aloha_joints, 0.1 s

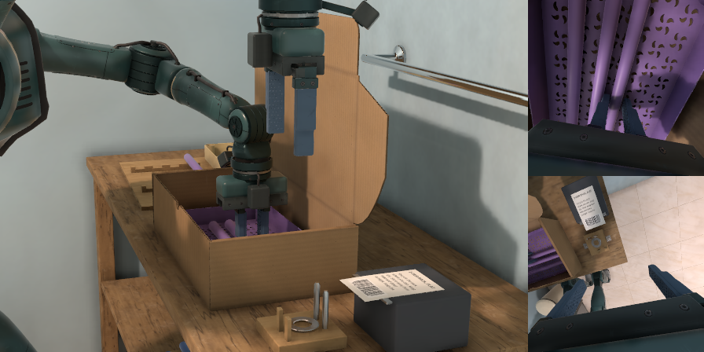R joints -26 127 29 95 123 -86 21, 435 -377 297, 0 0 -100, 0 -100 0, 110. L joints 79 14 -97 79 81 -79 -19, 486 24 19, 0 0 -100, 100 8 0, 24. Torso joints 291. Base. Camera 186 -1273 493, 23 94 -26, 97 -24 0
[1.382, 0.247, -1.687, 1.379, 1.420, -1.377, -0.330, 0.21, -0.448, 2.220, 0.514, 1.653, 2.144, -1.502, 0.370, 1.00, 0.291, 0.000, 0.000, 0.000]

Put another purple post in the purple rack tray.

[1.424, 0.271, -1.656, 1.425, 1.445, -1.423, -0.317, 0.21, -0.446, 2.219, 0.514, 1.653, 2.144, -1.503, 0.370, 1.00, 0.291, 0.000, 0.000, 0.000]
